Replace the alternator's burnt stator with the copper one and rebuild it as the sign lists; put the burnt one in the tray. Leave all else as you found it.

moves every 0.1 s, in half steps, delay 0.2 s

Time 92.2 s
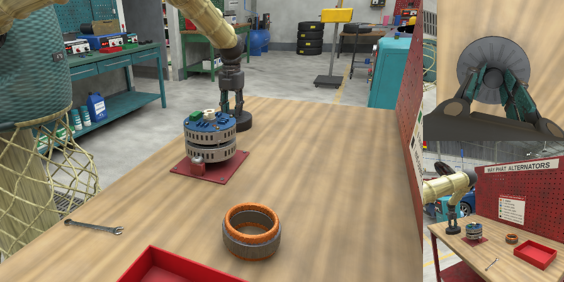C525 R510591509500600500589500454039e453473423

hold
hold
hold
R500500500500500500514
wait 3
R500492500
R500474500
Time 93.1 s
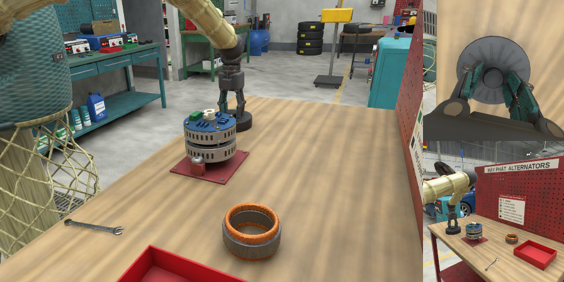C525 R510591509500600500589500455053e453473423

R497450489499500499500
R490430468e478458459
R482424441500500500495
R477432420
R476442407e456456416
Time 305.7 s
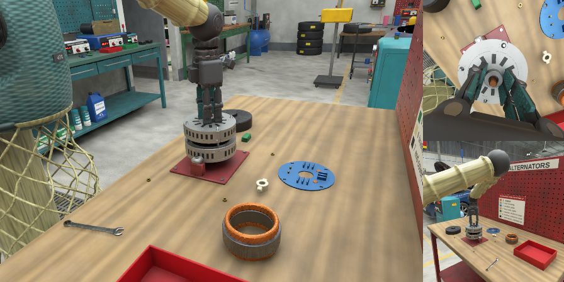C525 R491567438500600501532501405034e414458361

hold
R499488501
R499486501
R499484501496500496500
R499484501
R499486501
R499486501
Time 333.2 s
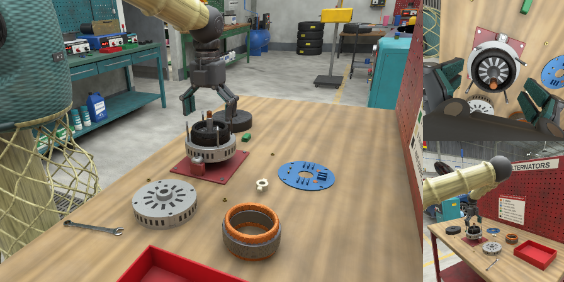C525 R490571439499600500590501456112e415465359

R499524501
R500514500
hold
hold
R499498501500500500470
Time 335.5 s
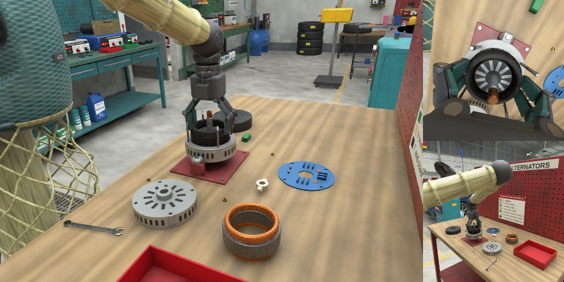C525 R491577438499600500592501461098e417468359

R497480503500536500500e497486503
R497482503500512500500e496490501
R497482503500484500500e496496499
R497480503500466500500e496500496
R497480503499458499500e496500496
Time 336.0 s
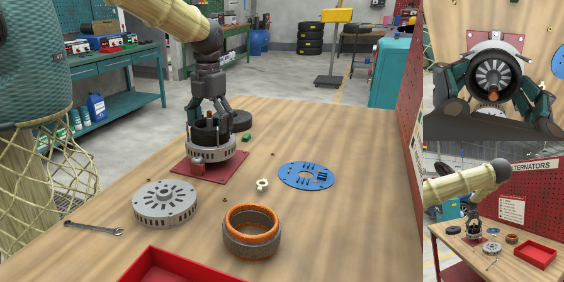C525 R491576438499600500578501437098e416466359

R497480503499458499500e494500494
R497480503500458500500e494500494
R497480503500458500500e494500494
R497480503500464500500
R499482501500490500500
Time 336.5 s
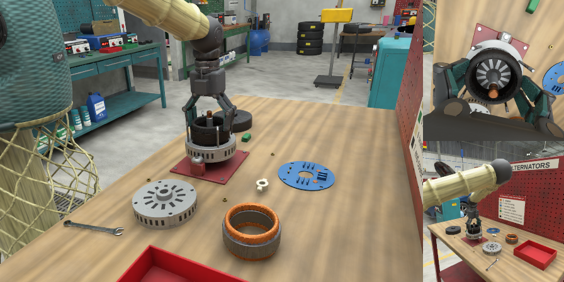C525 R491574438500600500595500468097e416468358

R497482503500518500500
R497482503500536500500
R497480503500542500500e496486501
R497480503500542500500e496490499
R497480503500542500500e497488503
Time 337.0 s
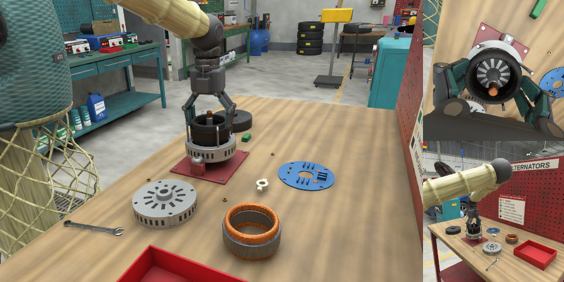C525 R491573438499600500593500464097e416466359

R497480503500542500500e496486501
R497480503500538500500e496488501
R497484503500524500500
hold
hold
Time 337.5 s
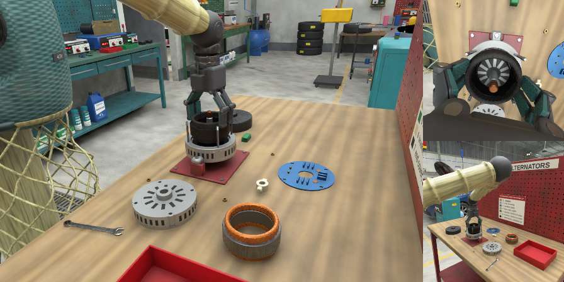C525 R491571439499600500577501436098e415464359

hold
R499472501
R499446501
R499418501e477468495
R497398500e473466493
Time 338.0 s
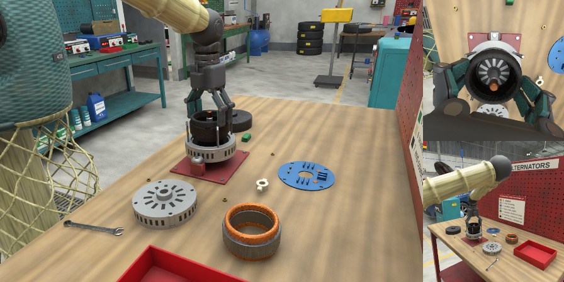C525 R490569438499600500574501433098e415463359

R497400492e470468491
R497424477
R493460452
R489488425e454512458
R487506404e445524447
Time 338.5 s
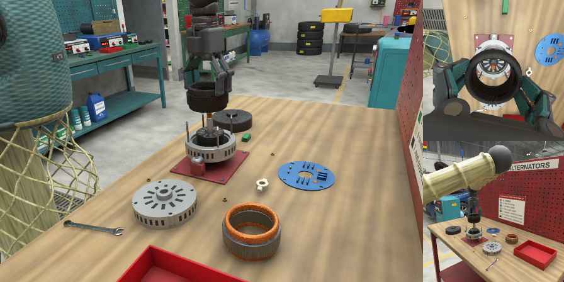C525 R490547435499600500575501433098e405455355

R485512394e442532444
R485514394e444534449
R485514397
R485514397
R485514397e444532460
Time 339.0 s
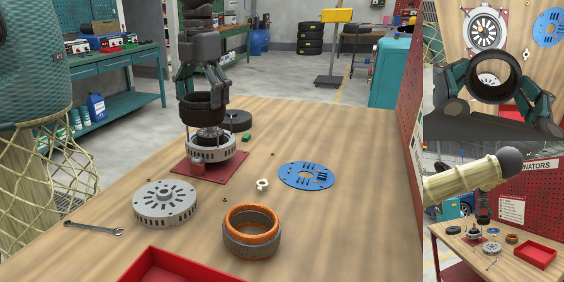C525 R487551408499600501574501433098e390464341

R484514396e446536461
R485514397e447532466
R485512397e449530470
R484514398e451532473
R485514397
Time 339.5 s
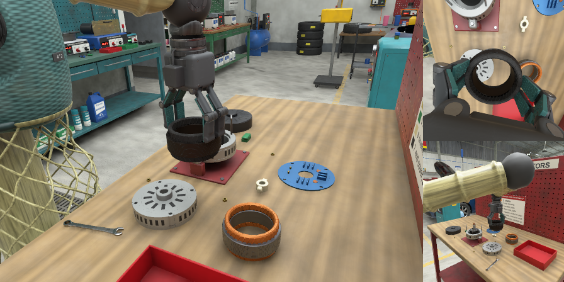C525 R483557380499600501575501433098e375473331

R485514397
R485514397
R485514397e463526484
R485512397e467530485
R485512400
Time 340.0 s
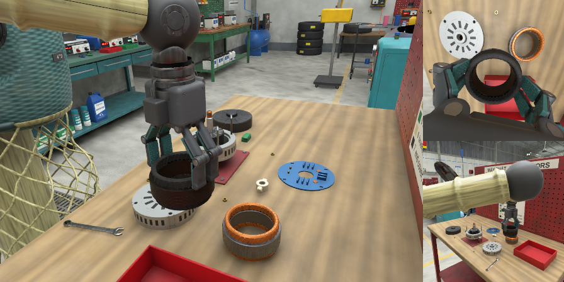C525 R479563351499600501575501433098e364480325

R487512398
R485512400
R487510407
R489508420
R493508446e496518496
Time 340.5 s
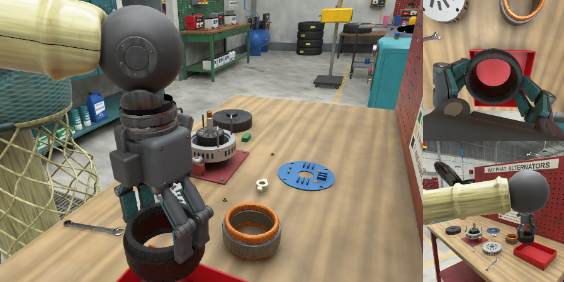C525 R475569322499600501574501433098e358486323

R495508476e500514497
R500500500
hold
hold
hold
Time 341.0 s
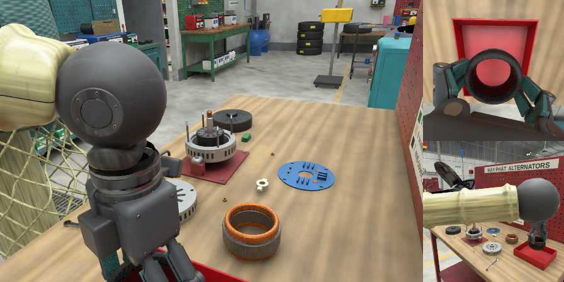C525 R474574309500600501574501433098e357487322

hold
hold
hold
hold
hold
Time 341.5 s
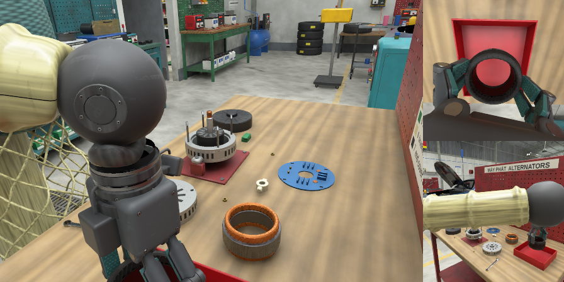C525 R474573310500600500574500433098e357486322

hold
hold
hold
R499496504
hold
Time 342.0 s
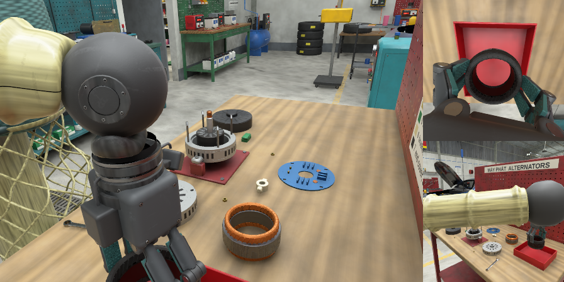C525 R474573311500600500574500433098e357486322

R497496506
R497498506
hold
hold
R500494506
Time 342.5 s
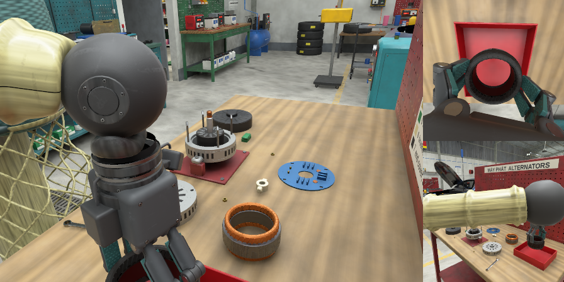C525 R474573311500600500574500433098e357486322

hold
R499500504
R500512503
R500532503
R501554504
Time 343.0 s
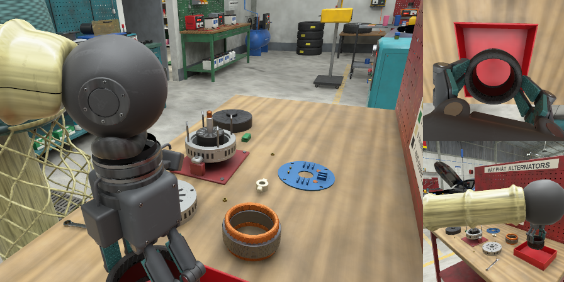C525 R474574311500600500574500433098e357486322

R499564504
R497556503
R496540504
R499522504
R499512504
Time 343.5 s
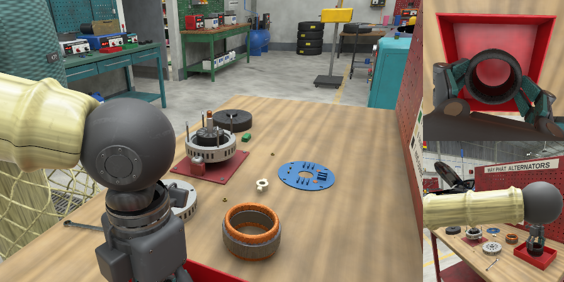C525 R474588311500600500574500433098e361488323

hold
hold
hold
R497502506500500500511
hold
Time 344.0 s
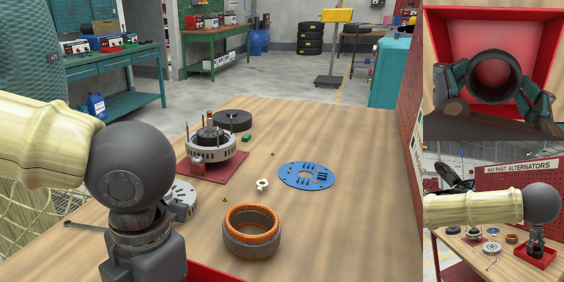C525 R474592311500600500574500433098e362489323

hold
R499502501
R499492501e501516499
R497474500e497512497
R503458506e499504499
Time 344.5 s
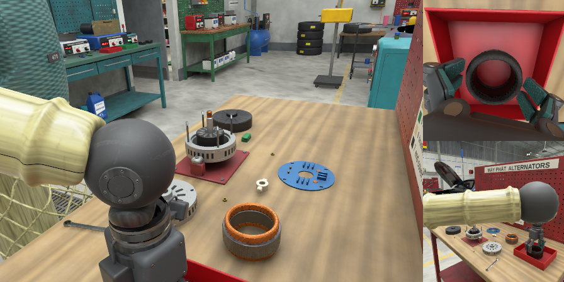C525 R474592312500600500574500433109e362489323

R514448520e507498501
R529456539501500501503
R546472561
R557484577
R561488584500498500500
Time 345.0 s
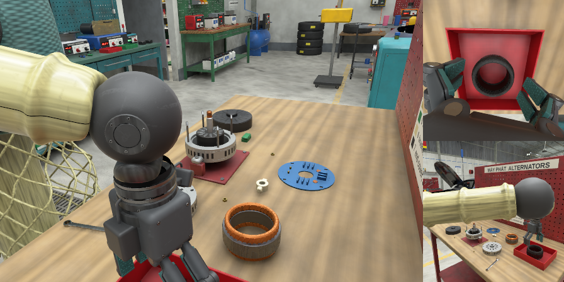C525 R479580318500600500574500433111e366485325

R561486584e564486526
R561486581e563490527
R561488581e566490530
R561490581e566490533
R556490574e561488534
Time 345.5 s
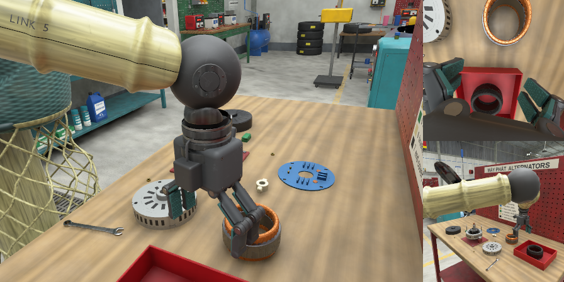C525 R495575341499600500575500434112e384479333

R549492564500498500500e554488533
R539494552
R525502538
R512508520
R504502507501500499500
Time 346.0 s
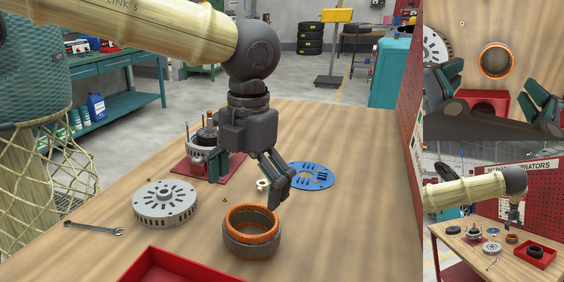C525 R508574358499600500575500434112e397477341

hold
hold
hold
R499498504
hold
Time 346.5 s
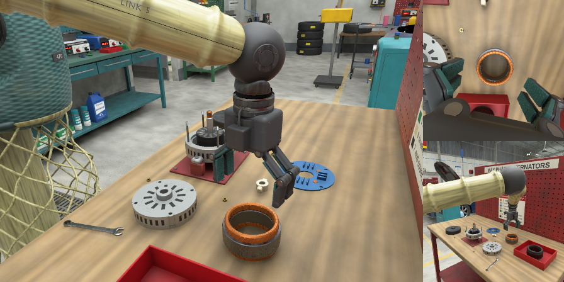C525 R509575360499600500575501434112e398477341

hold
hold
hold
hold
hold
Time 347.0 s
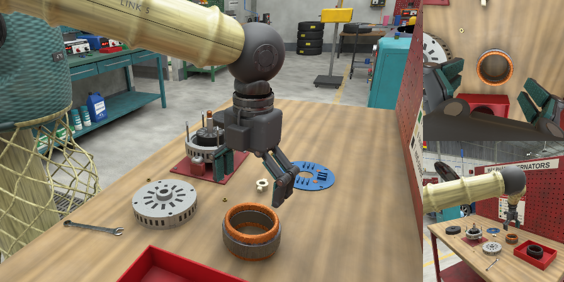C525 R509575360500600500575500434112e398477341

R500498500
R500496497
hold
hold
R500498503
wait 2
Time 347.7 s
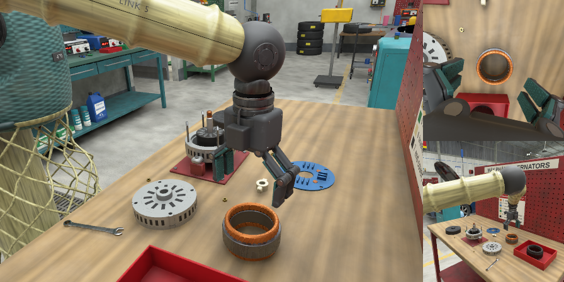C525 R509574359500600500575500434112e398477341

R501512499
R501530496
R500552497
R500566497e510528501
R500560500e510528501
R499544501e506522500
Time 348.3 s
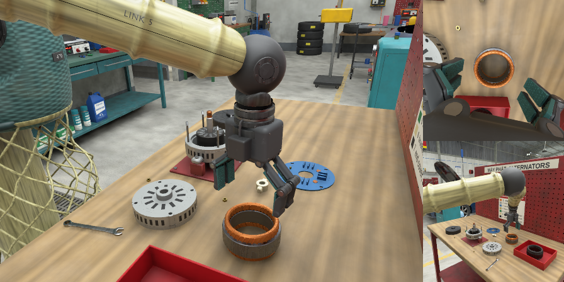C525 R510583359499600500575501434112e400481342

R500528503
R499522501
hold
R500502503
R500498503499500499470
